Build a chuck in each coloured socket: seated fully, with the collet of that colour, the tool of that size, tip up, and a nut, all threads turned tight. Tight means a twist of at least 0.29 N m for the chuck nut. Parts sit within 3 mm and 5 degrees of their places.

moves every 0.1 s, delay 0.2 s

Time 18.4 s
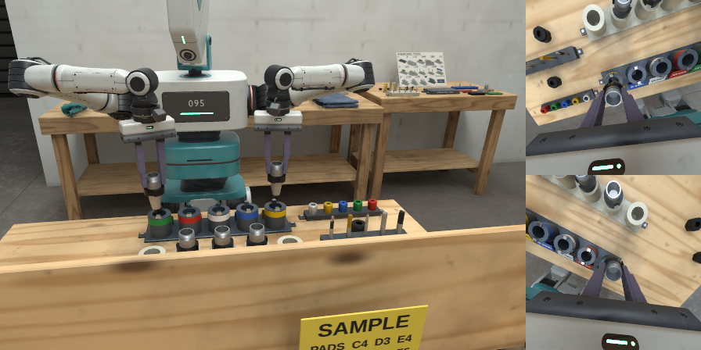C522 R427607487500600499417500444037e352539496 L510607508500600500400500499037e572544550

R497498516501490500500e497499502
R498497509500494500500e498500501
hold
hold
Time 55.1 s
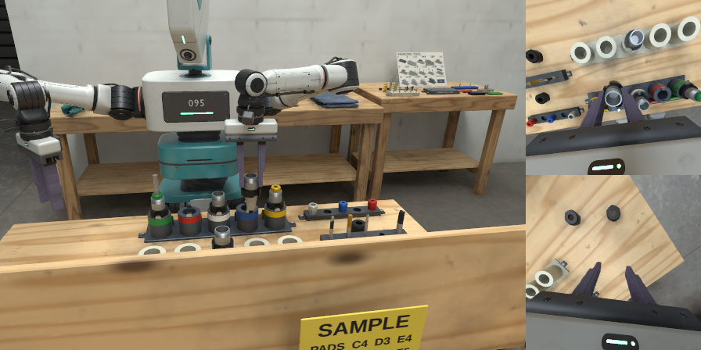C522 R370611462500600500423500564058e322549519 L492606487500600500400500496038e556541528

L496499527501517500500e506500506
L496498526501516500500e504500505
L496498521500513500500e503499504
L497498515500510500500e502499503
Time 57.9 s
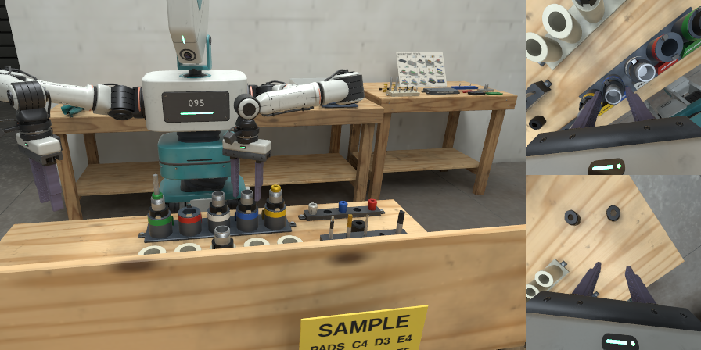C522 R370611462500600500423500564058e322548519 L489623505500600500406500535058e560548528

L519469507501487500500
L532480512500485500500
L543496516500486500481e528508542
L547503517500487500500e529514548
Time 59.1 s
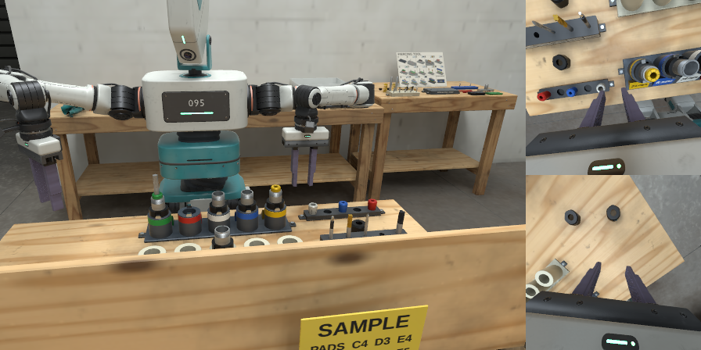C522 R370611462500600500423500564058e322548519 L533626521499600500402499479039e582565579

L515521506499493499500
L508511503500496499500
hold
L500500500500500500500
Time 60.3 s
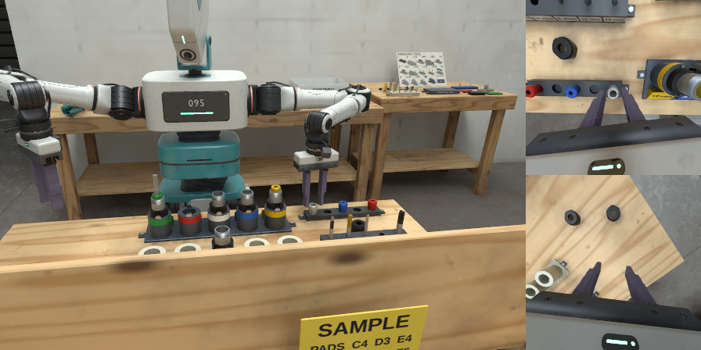C522 R370611462500600500423500564058e322548519 L540641523500600500405500468039e581569586

hold
L500500500
L500500500500500500462
hold
L500501500
hold
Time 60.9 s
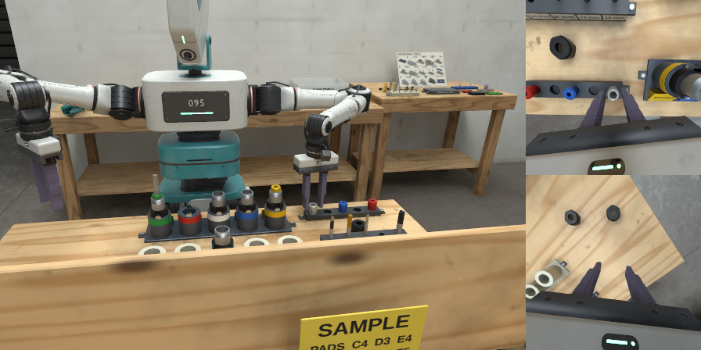C522 R370611462500600500423500564058e322548519 L540643523500600500405500468039e581569586

hold
hold
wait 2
L500486500
L498470499
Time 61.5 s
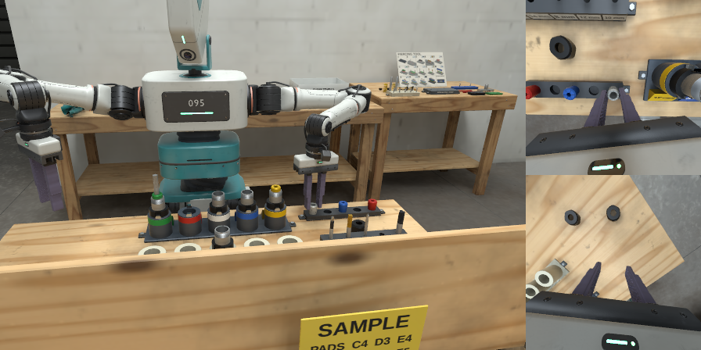C522 R370611462500600500423500564058e322548519 L540643523500600500405500468029e581569586

L490460497
L482455494
L473457491
L465461490e497472460
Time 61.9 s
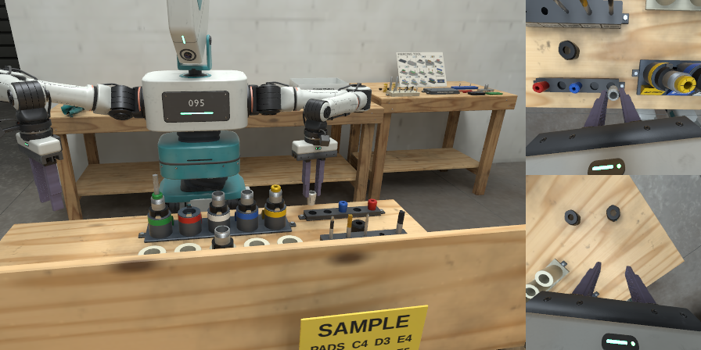C522 R370611462500600500423500564058e322548519 L536626522500600500405500468029e582566581

L462464489
L461466488
L457475487
L453484485
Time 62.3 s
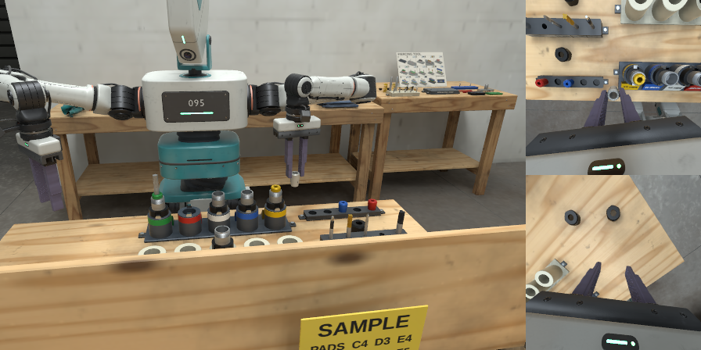C522 R370611462500600500423500564058e322548519 L520610517501600500405501468029e578553562

L450493485e473474453
L449500484e469477455
L448503484e465481456
L449505484e462486458
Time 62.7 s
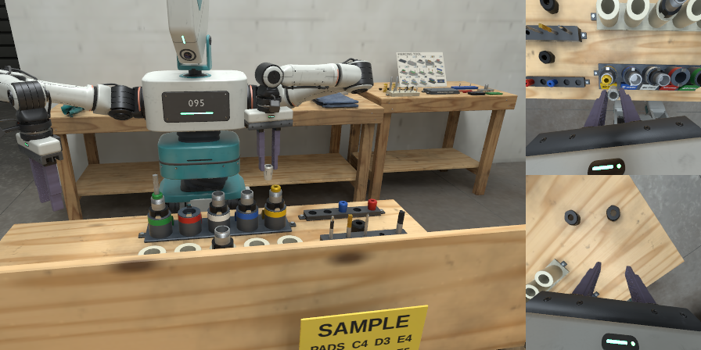C522 R370611462500600500423500564058e322549519 L498606511501600501405501468029e566541541

L450505484e460489462
L452505485e460492467
L460504487e466495475
L470503490
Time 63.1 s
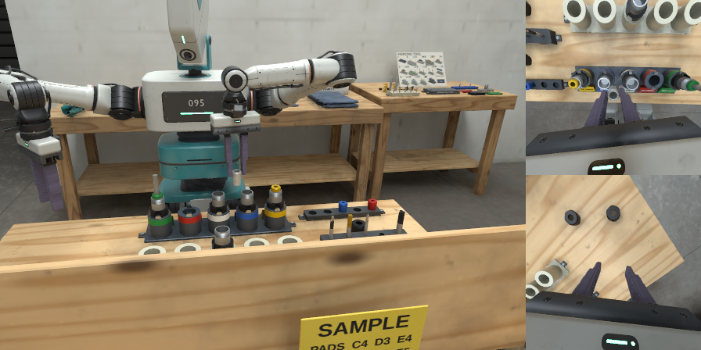C522 R370611462500600500423500564058e322548519 L476608504501600501405501468029e548536523

L485501494
L496500498
hold
hold
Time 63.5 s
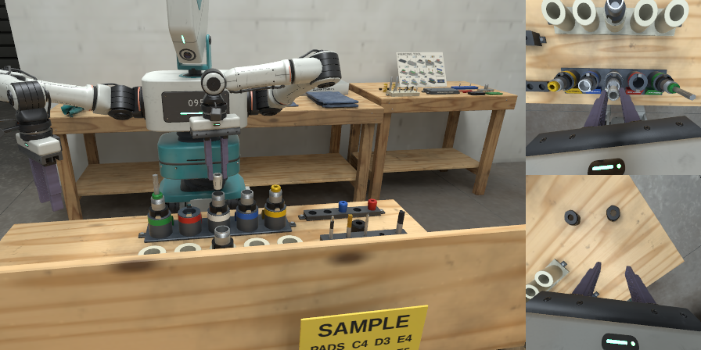C522 R370611462500600500423500564058e322548519 L468609502500600500405500468029e541535519

L500507498
L500515498
L500522499
L500524500
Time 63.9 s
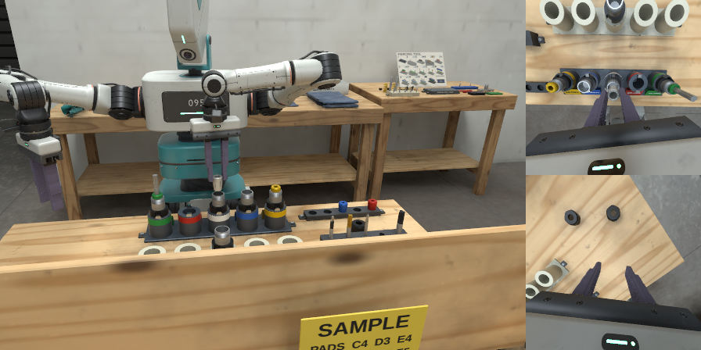C522 R370611462500600500423500564058e322548519 L468612501500600500405500468029e541537518

L500519500
L501513500
L500506500
hold
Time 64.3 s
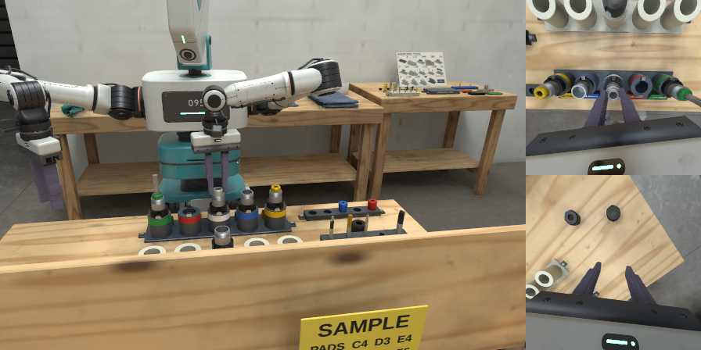C522 R370611462500600500423500564058e322548519 L468621501500600500405500468029e541541516

hold
L500501500500500500510
R502500500 L500500500
R514501498
R528502497
R541502496
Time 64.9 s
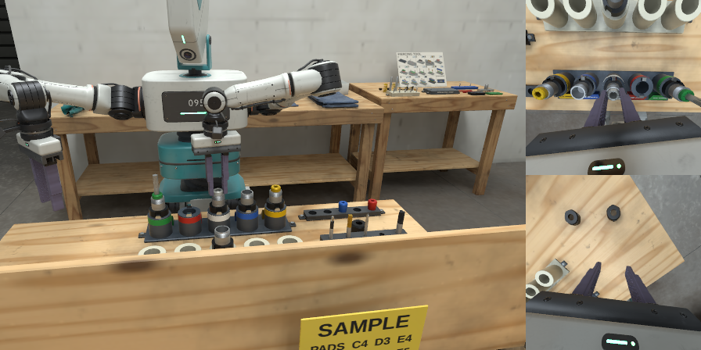C522 R373611461500600500423500564058e323548518 L468621501500600500405500468029e541541516

R549502496 L500499500
R552503495 L500493500
R552503495e534488475 L502485499
R552502496e536488477 L510475497500497500500e509488512
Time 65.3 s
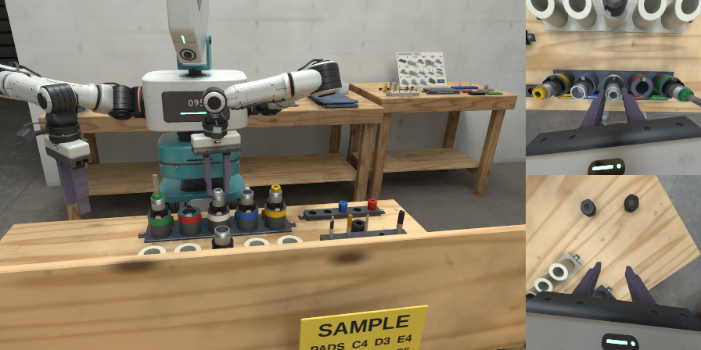C522 R393612459499600500423499564058e335543506 L468619501500600500405500468039e541540516

R552502496e538492478 L522472496500494500500e518488518
R552503495e540495479 L536484493500494500500e529498522
R552503495e541496481 L547499490500495500487e536509524
R552502495e543498483 L552507489500495500500e536514526
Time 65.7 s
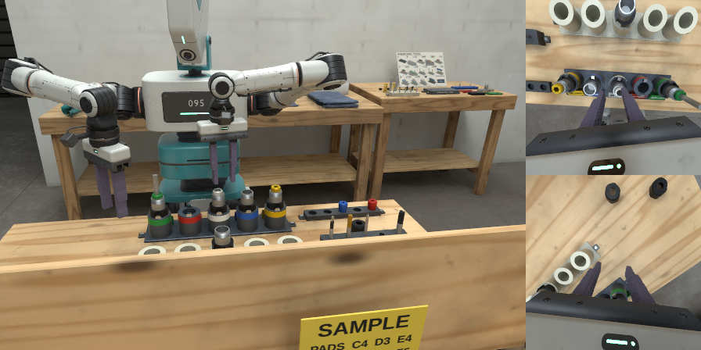C522 R416613457499600500423499564058e353539496 L477610499500600500408500462039e548537523

R552502495e545500486 L552508489500494500500
R552503496e545502489 L552507489500494499500
R552503495e547504491 L553507489500495499500
R552503495e549506494 L552508489500495499500
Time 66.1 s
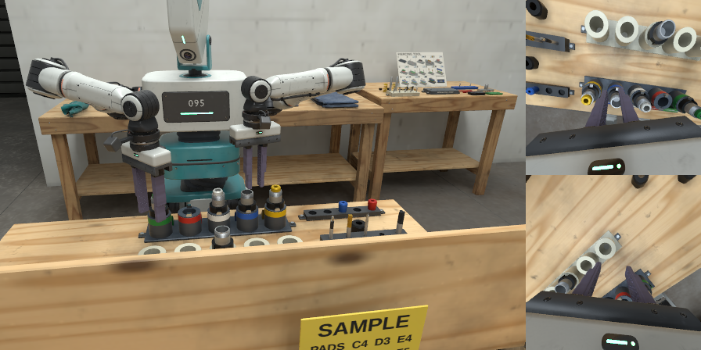C522 R439615456499600500423499564058e373539490 L500613494499600500411499454026e564544535

R552503495e550508497 L552508489500494499500
R551502495e550510501 L552507488500494499500
R549502496e550511505 L551507488500495499500
R540502496 L552507489500495499500
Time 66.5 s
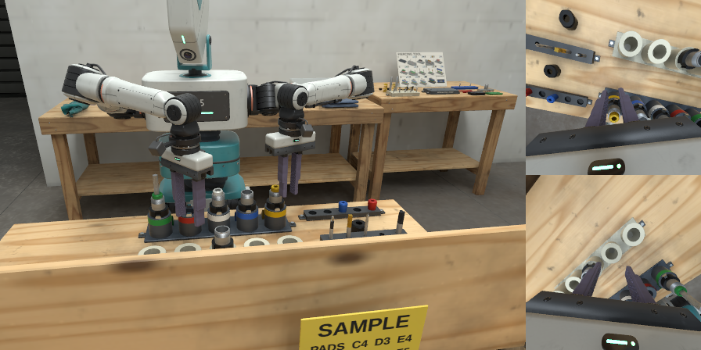C522 R462616453499600501423499564058e397543488 L524616489499600500415500447026e572550546

R529502496 L552507489499494500500
R515501498 L551507489499494500500
L548507489500495499500
L539507491500496499500
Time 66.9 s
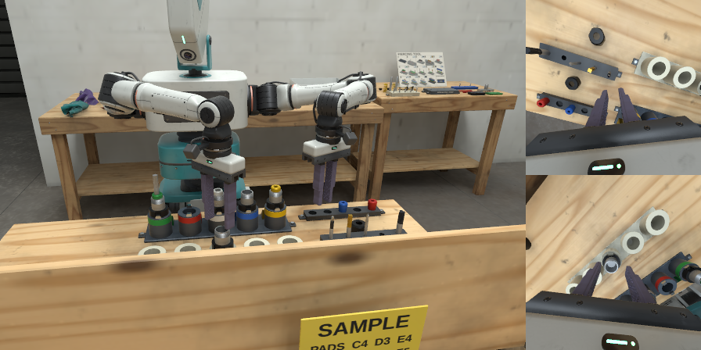C522 R476617453499600501423499564058e412547491 L547619484499600500420499440026e576555554

L529506493500497499500
L516503497
hold
hold
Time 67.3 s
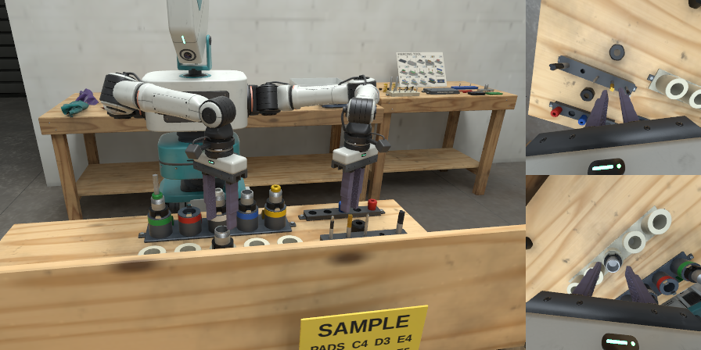C522 R476617452500600500423500564058e411547491 L560622482499600501423500436026e577557554

hold
R501511500 L500512498e500500500
R501521500 L500526498e500503498
R501525499 L500534498
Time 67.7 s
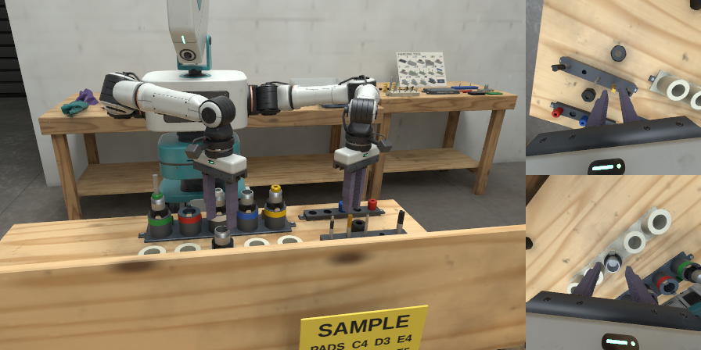C522 R476618452500600500423500564058e411548490 L560624481500600500423500436026e577557554

R500522500 L499535499
R500514501 L499525500
R500507500 L500513501
L501505500
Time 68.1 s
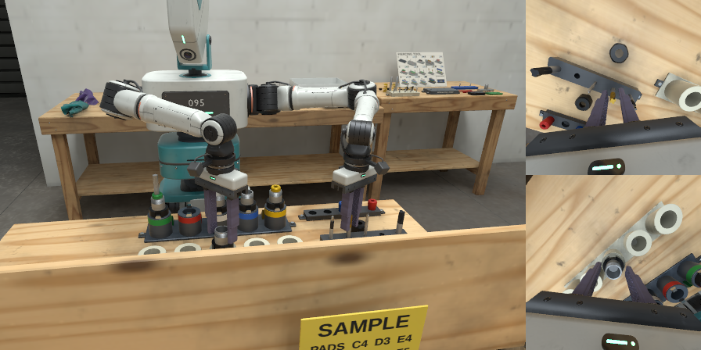C522 R476627452500600500423500564058e411552489 L560638481500600501423500436026e577560553

R500501500 L500502500
hold
R500500500500500500460 L500500500500500500475
R500500500500500500460
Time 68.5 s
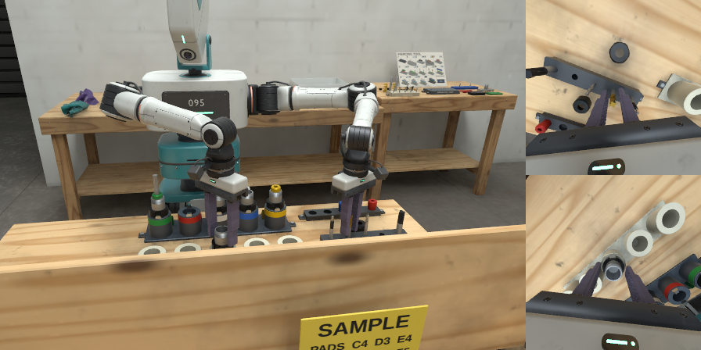C522 R476628452500600500423500564058e411552489 L560639481500600500423500436026e577561553

R500500500500500500460
hold
R500500500500500500460
R500500499500500500490
R500500500500500500490
